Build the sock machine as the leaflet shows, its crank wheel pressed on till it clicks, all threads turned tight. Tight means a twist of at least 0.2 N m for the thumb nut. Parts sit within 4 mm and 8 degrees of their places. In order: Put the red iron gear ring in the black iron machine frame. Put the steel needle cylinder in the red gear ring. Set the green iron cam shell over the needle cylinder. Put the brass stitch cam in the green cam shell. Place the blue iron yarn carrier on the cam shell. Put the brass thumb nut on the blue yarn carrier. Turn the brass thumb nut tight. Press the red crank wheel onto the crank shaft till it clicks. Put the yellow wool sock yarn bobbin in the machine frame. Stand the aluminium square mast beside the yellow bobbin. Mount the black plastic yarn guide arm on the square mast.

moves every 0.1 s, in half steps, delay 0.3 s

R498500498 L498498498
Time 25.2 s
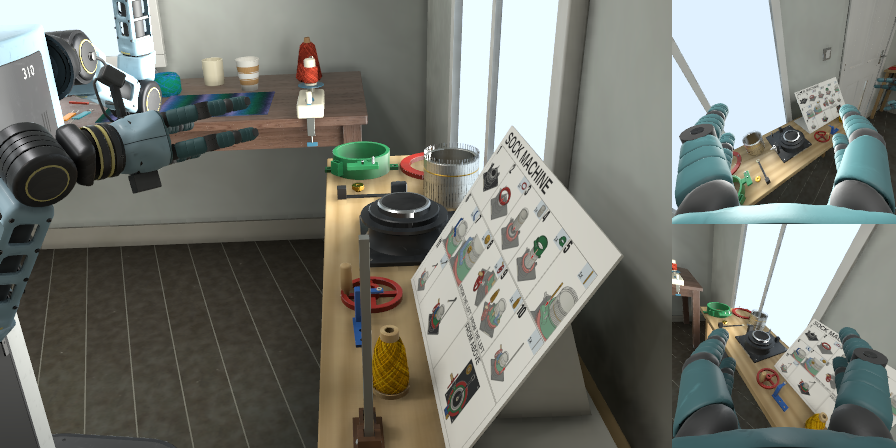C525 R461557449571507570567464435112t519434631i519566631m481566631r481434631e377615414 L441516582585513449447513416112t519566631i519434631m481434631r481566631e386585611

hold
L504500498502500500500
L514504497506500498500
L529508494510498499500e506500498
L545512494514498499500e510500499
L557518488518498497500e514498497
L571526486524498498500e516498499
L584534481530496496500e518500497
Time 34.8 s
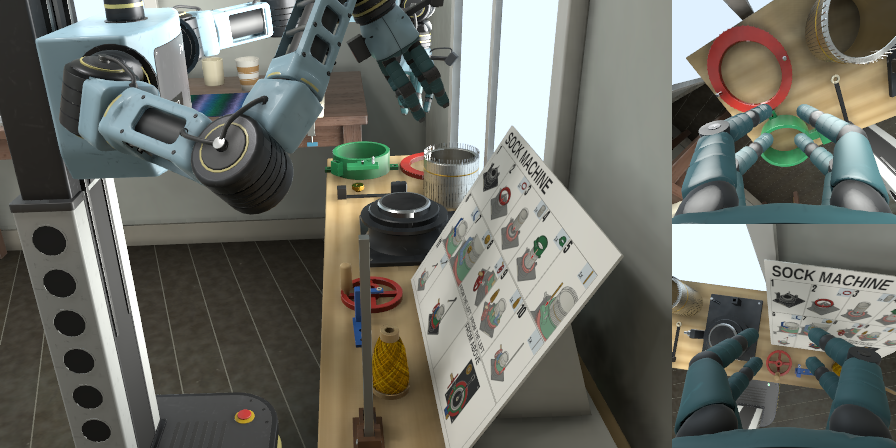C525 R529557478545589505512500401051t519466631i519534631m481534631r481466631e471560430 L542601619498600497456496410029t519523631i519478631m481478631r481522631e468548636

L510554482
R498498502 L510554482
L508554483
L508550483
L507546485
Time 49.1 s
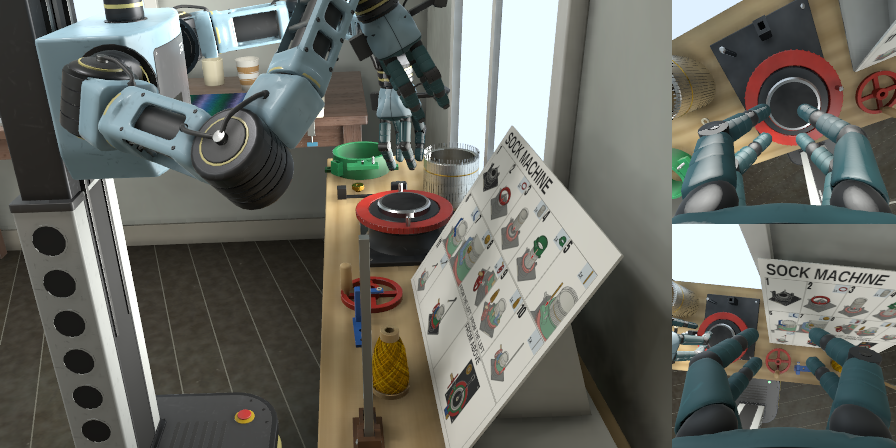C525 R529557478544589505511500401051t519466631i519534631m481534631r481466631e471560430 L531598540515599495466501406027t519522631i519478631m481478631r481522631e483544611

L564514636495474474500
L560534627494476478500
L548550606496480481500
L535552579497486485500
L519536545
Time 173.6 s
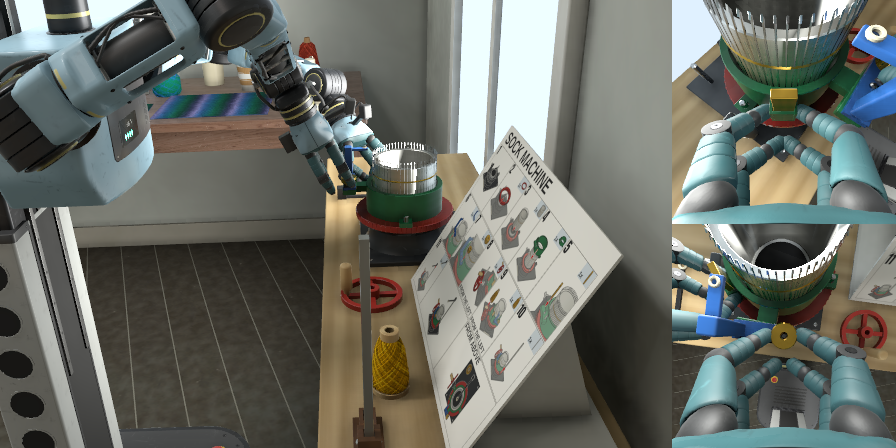C525 R497605524542591506514500401021t518481631i519519631m481511629r481489629e466519453 L513616550539574446419500441019t519517630i519481630m481496625r481504625e432557623

R497500499500498500500t500501500i500499500m500498499r500502499
R498500492500472500500t500498500i500502500m500500499r500500499
R502500483500424500500t500495500i500504500m500503500r500497500
R510498475500380500500m500504500r500496500
R515498472500356500500t500498500
R521498476500348500500i500500499m500505501r500494501
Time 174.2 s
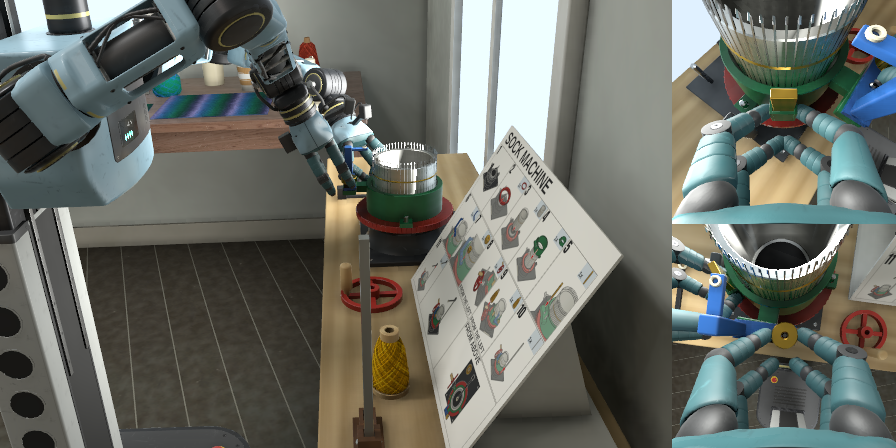C525 R497605524541591509521500402025t518480631i519521631m481513629r481487629e467519450 L513616550539574446419500441019t519517630i519481630m481496625r481504625e432557623

R524498481502346499500i500499500m500506501r500494501
R523498488502372499500t500503499i500495499m500498500r500502500
R514500493504420500500t500515495i500478492m500479492r500522492
R499500498502492499500t500504499i500494499m500495499r500505499
R483498502500564500500t500515495i500479491m500482492r500518492
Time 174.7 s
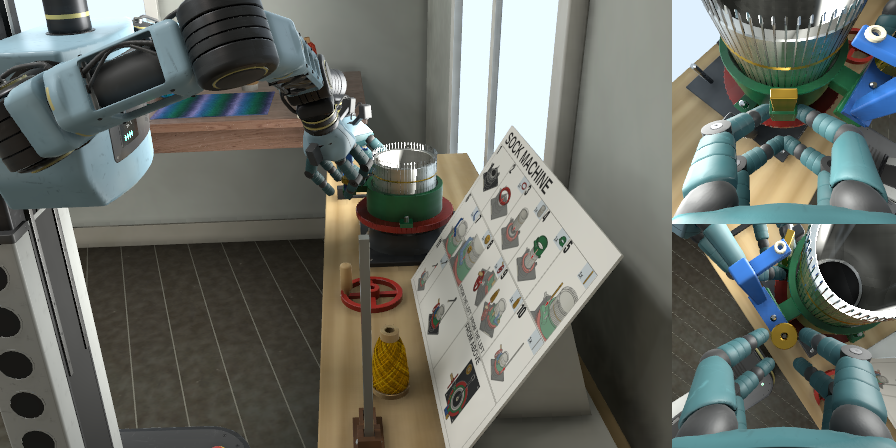C525 R501605521514591539594500466030t518477631i519523631m481520630r481480630e471534428 L513616550539574446419500441019t519517630i519481630m481496625r481504625e432557623

R472498507499616498500t500523489i500468482m500478486r500522486e480408553
R471498513500644500500t500520491i500471485m500481489r500519489e474398590
R474498520502652499500t500517494i500474489m500487494r500513494
R480498522502654499500t500514496i500477491m500491496r500509496
R486498521501628497500t500507498i500488496m500495498r500505498
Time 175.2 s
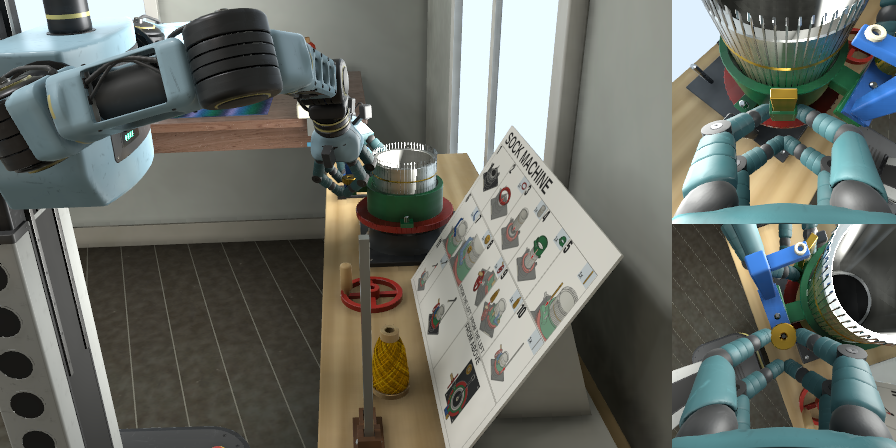C525 R500605521521591536586500450019t518482629i519518630m481505625r481495626e470525434 L513616550539574446419500441019t519517630i519481630m481496625r481504625e432557623

R491498514501580497500t500500499i500500499m500500499r500500499
R497498499499508498500t500498499i500502499m500502499r500498499
R502498483500434500500t500497500i500502500m500503500r500497500
R507498474500382500500t500498500i500501500m500502500r500498500e518518394
R512498471500356500500t500499500
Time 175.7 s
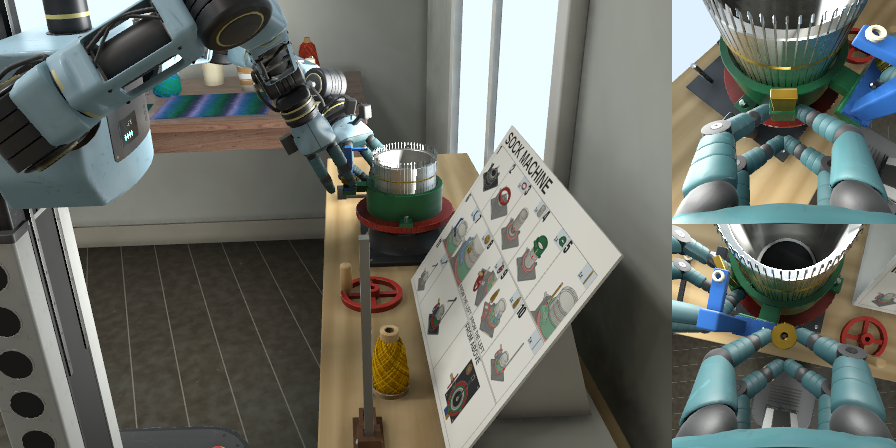C525 R497605524541591507516500401023t518481630i519520630m481507626r481493626e466519453 L513616550539574446419500441019t519517630i519481630m481496625r481504625e432557623

R519498477502348499500m500509502r500492502
R525498483502346499500t500499500i500501500m500510503r500490503
R523498488504372498500t500502502i500502501m500509505r500491505
R514500493504420498500
R499500498502492499500r500498502
